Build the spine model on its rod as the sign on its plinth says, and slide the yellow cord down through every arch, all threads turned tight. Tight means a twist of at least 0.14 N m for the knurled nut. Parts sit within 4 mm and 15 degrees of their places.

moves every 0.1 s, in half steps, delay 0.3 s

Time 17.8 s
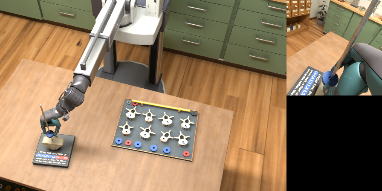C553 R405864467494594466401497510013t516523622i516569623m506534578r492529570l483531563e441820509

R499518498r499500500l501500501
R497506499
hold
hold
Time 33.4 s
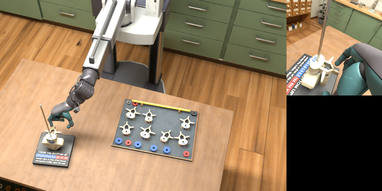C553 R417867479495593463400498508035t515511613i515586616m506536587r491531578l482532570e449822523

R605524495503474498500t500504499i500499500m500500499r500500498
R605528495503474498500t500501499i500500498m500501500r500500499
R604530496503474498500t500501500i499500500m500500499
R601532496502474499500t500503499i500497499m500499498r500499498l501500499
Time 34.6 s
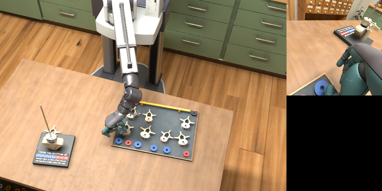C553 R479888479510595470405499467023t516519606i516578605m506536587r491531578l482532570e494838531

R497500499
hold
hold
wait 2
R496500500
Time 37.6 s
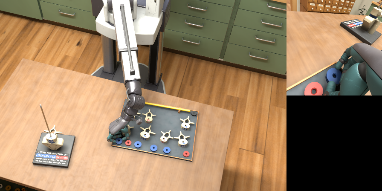C553 R482898477511594469406500467014t518524604i518569605m506536587r492532579l482532570e497847529

R498458492m500498496r500499496l502499496
R497440483i500496499m500498496r500499496l501499496
R498426464500502500500t500504499i500495499m500499496r500499496l501500497
R497420446500504500500i500496499m500499496r500499496l500500498
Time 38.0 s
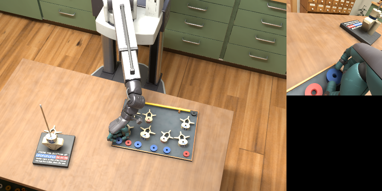C553 R482896477511595469406500467011t517525604i518568604m506534583r492531575l483531566e497846529

R484416443500506500500t500502499i501497499m500500497r500499496l500501499
R467412450500508500500m500501498r500500497l500501500
R452410468500510500500m500501500l500501501
R443410484500512500500m500501501r500501500l500500502
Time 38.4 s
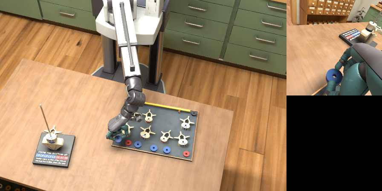C553 R482882470510595469405500468009t517526605i517568605m506532578r492529571l483530562e498834522

R437412494500514500500
R436412500498516501500i500496498
R433414503498516501500i500495498r500500499
R432414506500516500500t500504498i501494498m500500499r500500497l501500500
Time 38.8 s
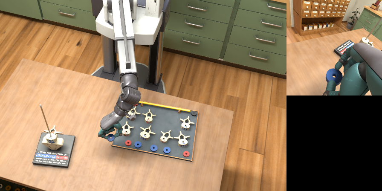C553 R473863463508595469403500475010t517526605i518568605m506533576r492529569l483531561e492817514

R432414506500516500500m500500498r500500496l501500499
R431414507500516500500m500499497l501500498
R429416508500516500500r499500496
R429418508500516500500
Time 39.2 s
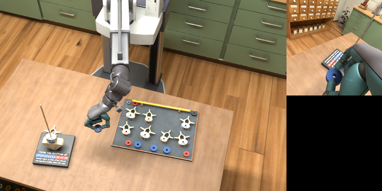C553 R460845464505595468401500486010t518526605i518568605m506533577r492530570l483531562e483802512

R424420508500516500500t499503499i500495498
R422424508501514502500m500500501r500500499l501500501
R418428505501512502500r499500500
R412434504498512501500i501494497
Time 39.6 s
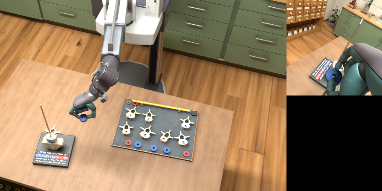C553 R445827465502595468400501497009t518526605i518568606m506532574r492530567l483531560e472786510

R407442502498510501500t500502499i501495498m500501501l501500502
R404452501500508500500m500501502r500500501l501501503
R411470497
R421484494m500501502r500500501
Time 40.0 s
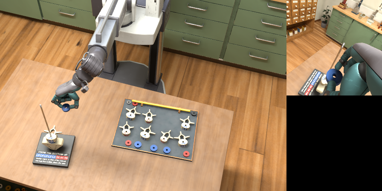C553 R428811467498595468400500506009t517526605i517568606m506532575r492529567l483530560e459773508

R441496494
R460502495
R480504497
hold
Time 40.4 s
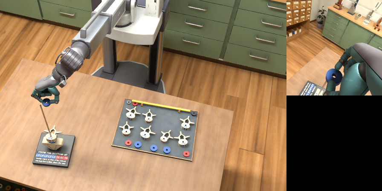C553 R410804467497595468400501510010t517526605i518568605m507533576r492530569l482531562e444766507

R497500499
hold
R498500501498500501500
R500502500494500506500
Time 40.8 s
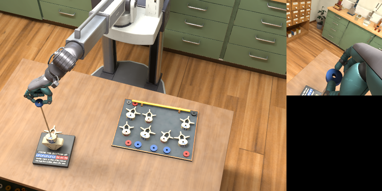C553 R405804466497595468400500510010t517526605i518568605m507534577r492530570l483531562e440767506

R500504500491500508500
R501506502487500510500
R501506502487500510500
R500506500491500505500
R499508498497500502500
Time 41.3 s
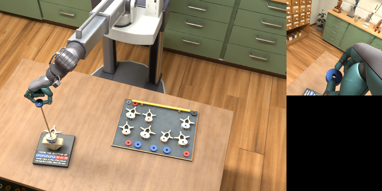C553 R405805466494593464401497510010t517526605i518568605m507534577r492530570l483531562e441768508

R497510499
R500512500
R498514501
R497518499
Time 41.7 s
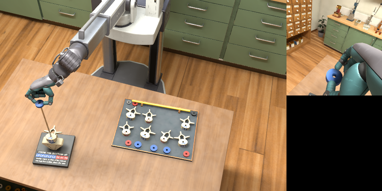C553 R405806466490590459401494510010t517526605i518568605m507534577r492530570l483531562e443772510

R497528499
R499540498
R500556500
R498570501
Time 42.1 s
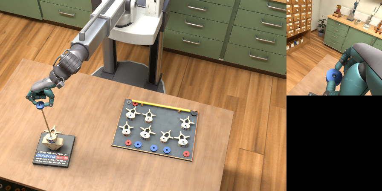C553 R405809466490590458401493510010t517526605i518568605m507534577r492530570l483531562e443775511

R497588499
R497598499
R497604499
R498606501
